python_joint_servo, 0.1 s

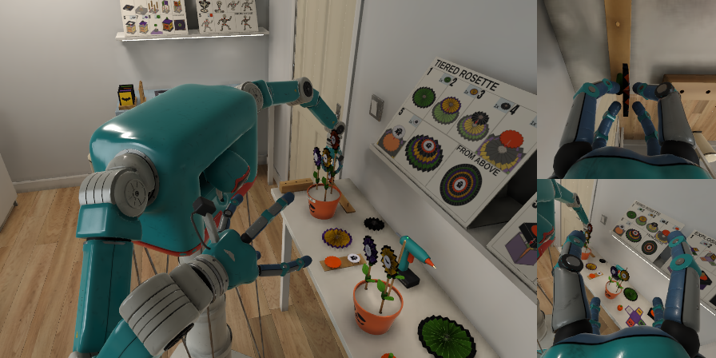R joints 18 44 32 120 -57 82 -96, 350 -295 577, 25 96 -7, 89 -26 -37, 126, tips 0 -73 123, 72 0 123, 0 72 123, -72 0 123. L joints 31 82 -96 47 -34 43 -151, 230 760 90, 1 0 -100, -14 -99 0, 28, tips 0 21 123, 21 0 123, 0 -20 123, -21 0 123. Torso joints 609. Base. Camera 518 -724 953, -32 79 -52, 93 38 1
right.servo_j([0.311, 0.761, 0.551, 2.102, -0.998, 1.426, -1.682])
right.gripper.move(0.126)
right.move_thumb(0.000, -0.073, 0.123)
right.move_index(0.072, 0.000, 0.123)
right.move_middle(0.000, 0.072, 0.123)
right.move_ring(-0.072, 0.000, 0.123)
left.servo_j([0.536, 1.432, -1.678, 0.825, -0.588, 0.749, -2.641])
left.gripper.move(0.028)
left.move_thumb(0.000, 0.021, 0.123)
left.move_index(0.021, 0.000, 0.123)
left.move_middle(0.000, -0.020, 0.123)
left.move_ring(-0.021, 0.000, 0.123)
torso.move(0.609)
base.move(0.000, 0.000, 0.000)

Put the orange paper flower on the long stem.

left.servo_j([0.538, 1.426, -1.677, 0.817, -0.589, 0.753, -2.640])
left.gripper.move(0.020)
left.move_thumb(0.000, 0.017, 0.123)
left.move_index(0.017, 0.000, 0.123)
left.move_middle(0.000, -0.016, 0.123)
left.move_ring(-0.016, 0.000, 0.123)
